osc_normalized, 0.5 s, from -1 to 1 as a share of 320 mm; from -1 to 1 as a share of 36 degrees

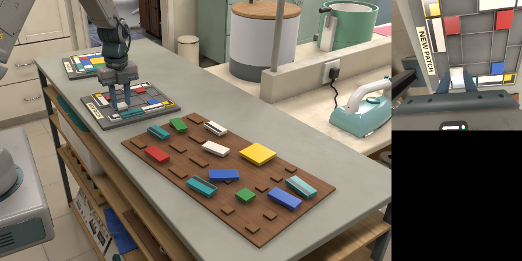R 454 300 46, 0 0 -100, 100 3 0, 31. Base. Camera 158 -732 561, 41 76 -51, 88 -48 0

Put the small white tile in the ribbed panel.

[-0.002, 0.003, -0.014, 0.000, 0.000, 0.014, 1.00, 0.000, 0.000, 0.000]
